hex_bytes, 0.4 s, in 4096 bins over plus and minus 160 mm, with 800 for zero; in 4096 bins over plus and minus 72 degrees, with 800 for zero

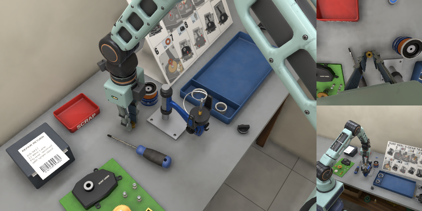R -91 719 521, 0 100 0, 47 0 88, 22. Base. Camera 746, -1 78 62, 100 2 0

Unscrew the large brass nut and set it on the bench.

7FE8017EE800800800BCF800800800
